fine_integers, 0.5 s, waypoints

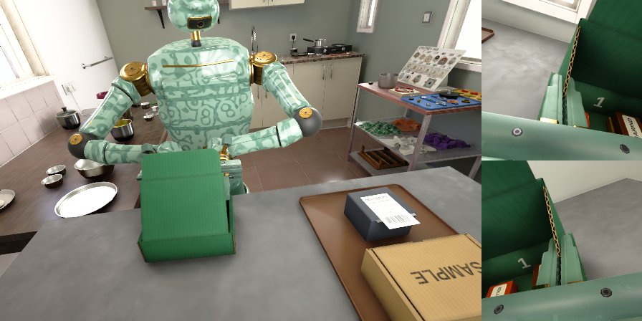R 546 -127 117, 99 -6 -13, -7 -100 -6, 2. L 545 69 118, 99 6 -14, 7 -100 5, 2. Base. Camera 1055 114 509, -87 1 -50, 5 100 -7
54604,-12705,11738,-23597,1392,-20670,206,54544,6931,11770,-23591,-1336,-20613,211,0,0,0

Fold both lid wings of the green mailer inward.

54367,-12731,11729,-23669,1373,-20616,1604,54610,6953,11755,-23610,-1345,-20483,339,-15,1,-5
